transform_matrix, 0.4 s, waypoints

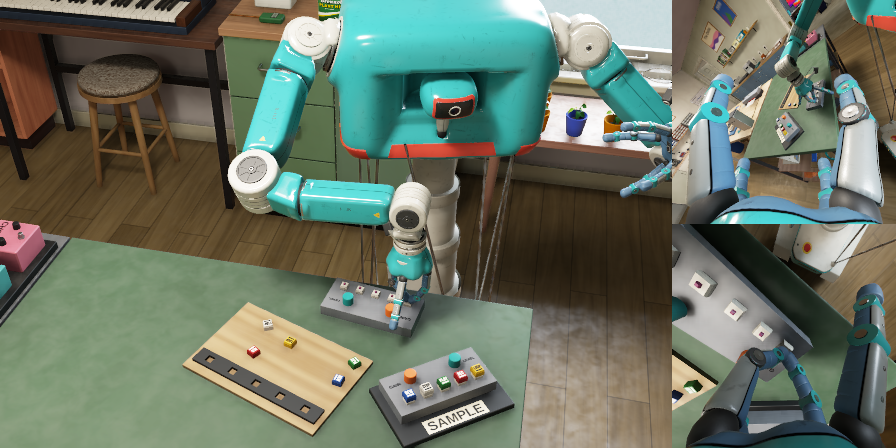R 403 -89 45, 1 1 -100, 39 92 2, 0, tips 0 -3 122, 89 0 114, 0 5 122, -89 0 115. L 367 284 322, 15 -97 -21, -99 -16 3, 126, tips 0 73 123, 73 0 123, 0 -73 123, -73 0 123. Base. Camera 1543 -213 1125, -79 -1 -62, 1 100 -2
right matrix: -0.920 0.391 0.010 0.403 0.391 0.920 0.014 -0.089 -0.003 0.017 -1.000 0.045; gripper: 0.000; thumb: 0.000 -0.003 0.122; index: 0.089 0.000 0.114; middle: 0.000 0.005 0.122; ring: -0.089 0.000 0.115
left matrix: 0.062 -0.986 0.155 0.367 -0.199 -0.164 -0.966 0.284 0.978 0.029 -0.206 0.322; gripper: 0.126; thumb: 0.000 0.073 0.123; index: 0.073 0.000 0.123; middle: 0.000 -0.073 0.123; ring: -0.073 0.000 0.123
base: 0.000 0.000 0.000

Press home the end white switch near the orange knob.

right matrix: -0.920 0.391 -0.003 0.402 0.391 0.920 0.008 -0.090 0.006 0.007 -1.000 0.036; thumb: 0.000 0.002 0.119; index: 0.091 0.000 0.113; middle: 0.000 -0.004 0.118; ring: -0.093 0.000 0.112
left matrix: 0.063 -0.986 0.155 0.369 -0.199 -0.164 -0.966 0.284 0.978 0.030 -0.206 0.322
